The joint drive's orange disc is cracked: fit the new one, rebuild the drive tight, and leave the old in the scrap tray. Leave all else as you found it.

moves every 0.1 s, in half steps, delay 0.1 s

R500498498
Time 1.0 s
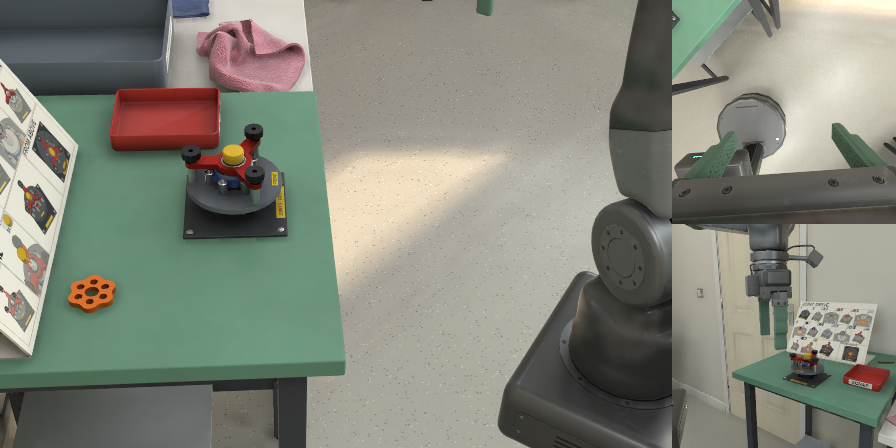C540 R559655556500600500552500586110e582568471

B505497500
B515490500
R498502502 B525484500
B527482501
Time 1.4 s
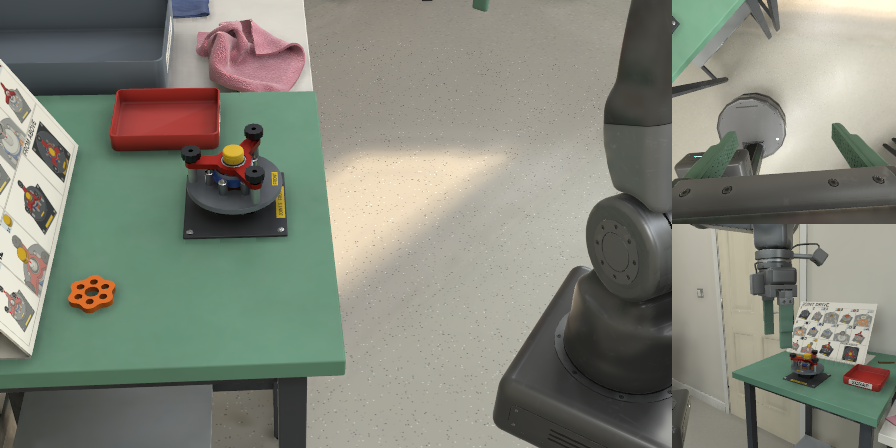C540 R556655562500600500552500586110e579568478

B520487501
hold
hold
hold
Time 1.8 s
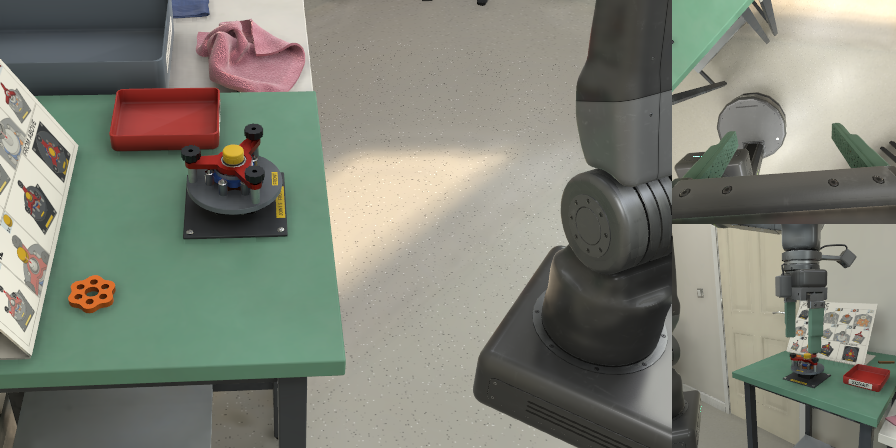C540 R553655568500600500552500586110e576568483

hold
hold
hold
hold
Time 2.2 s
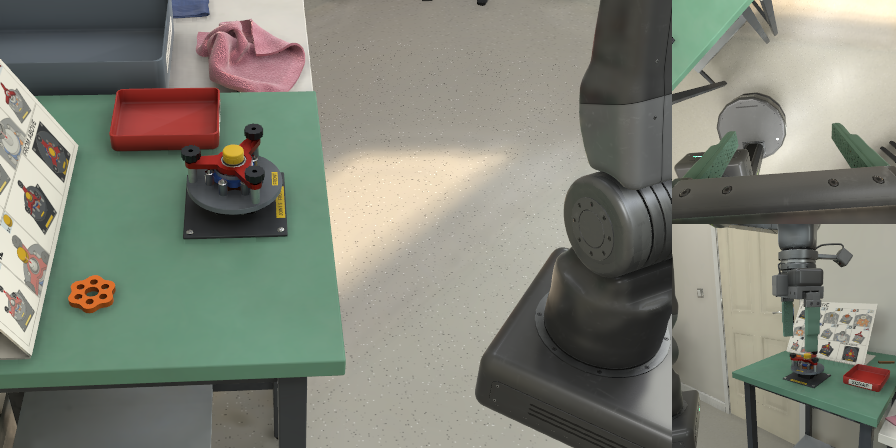C540 R553655568500600500552500586110e576568483

R478506487500522500460
R453514473500546500460
R427520458500570500460
R410526449500590500460
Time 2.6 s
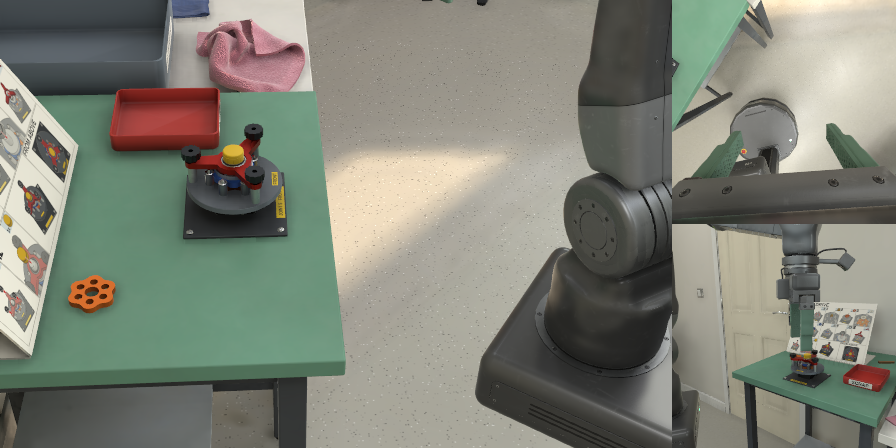C540 R546658564500600500571500571087e575568482

R399530446500600500460
R399530444500602500464
R399530444500602502500
R399530444500602502500
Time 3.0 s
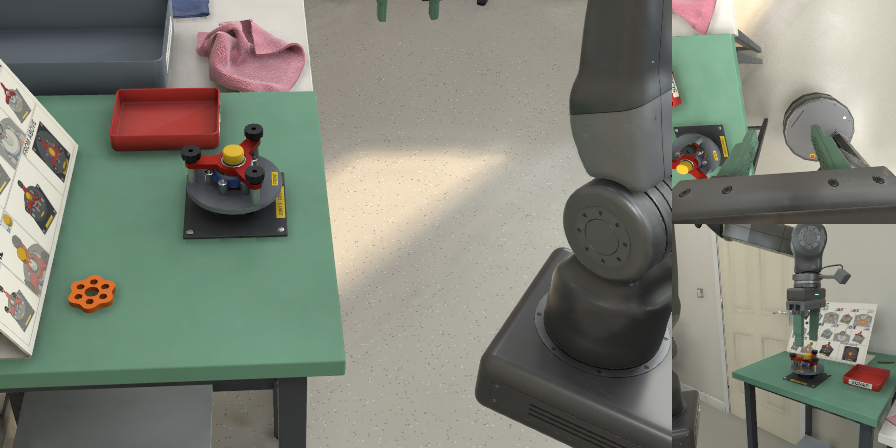C540 R524664553501600500600499502051e569568481

R397530445500604502500
R393532443500606502500
R393532443498606502500
R394532443498606502500
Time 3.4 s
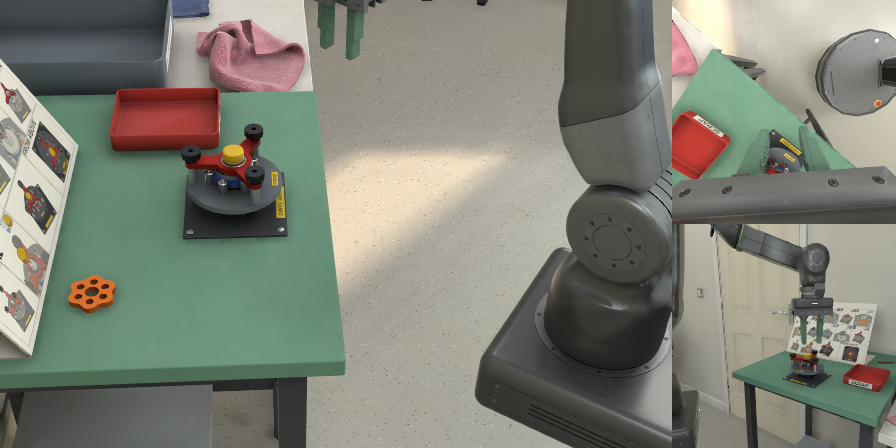C540 R501671540501600500571500430034e560571481

R399530444500602500500
R404528450500596500500
R425522461500576502500
R450514473500552502500
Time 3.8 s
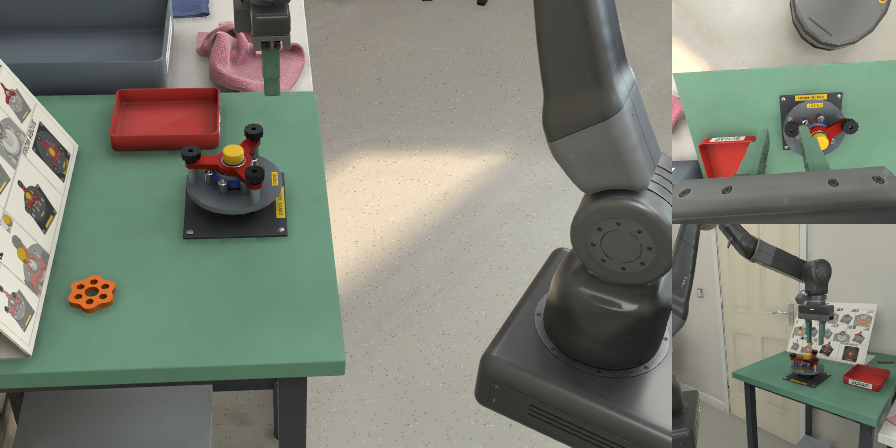C540 R479678529501600500504500400034e546575481

R476506485500528502500
R493502495500510502500
hold
hold
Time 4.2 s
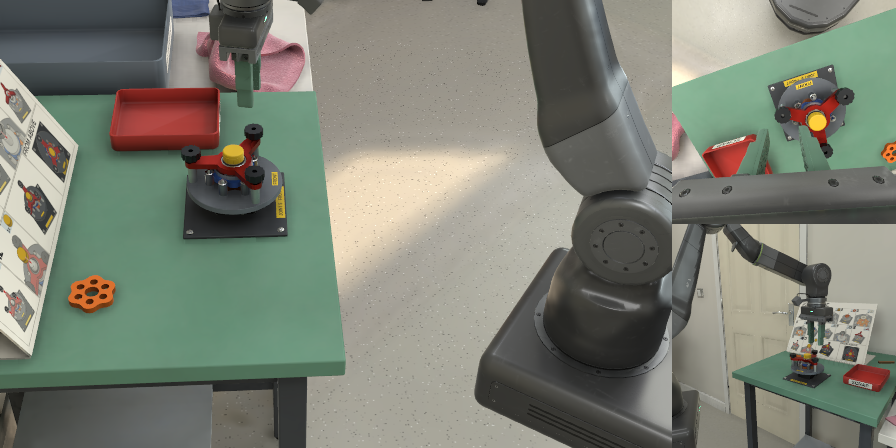C540 R474679526500600500486500401034e541577480

hold
hold
hold
R504498499
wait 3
